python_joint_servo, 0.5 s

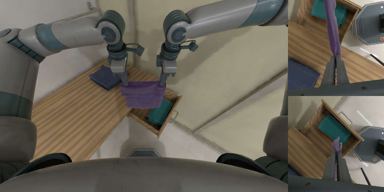R joints 114 30 -104 125 101 -78 2, 481 -95 1107, 9 0 -100, -100 0 -9, 5. L joints 92 30 -78 125 94 -100 4, 482 97 1106, 8 0 -100, -100 0 -8, 5. Torso joints 767. Base. Head 0 54. Camera 129 0 1482, 58 0 -82, 0 -100 0
right.servo_j([1.985, 0.524, -1.809, 2.186, 1.760, -1.353, 0.040])
right.gripper.move(0.005)
left.servo_j([1.610, 0.532, -1.360, 2.182, 1.643, -1.747, 0.078])
left.gripper.move(0.005)
torso.move(0.767)
base.move(0.000, 0.000, 0.000)
head.move(0.001, 0.951)

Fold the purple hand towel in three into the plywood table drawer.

right.servo_j([1.948, 0.607, -1.807, 2.118, 1.754, -1.377, -0.314])
right.gripper.move(0.004)
left.servo_j([1.650, 0.426, -1.422, 2.147, 1.660, -1.710, 0.363])
left.gripper.move(0.000)
torso.move(0.769)
base.move(0.000, 0.000, -0.001)
head.move(0.001, 0.950)
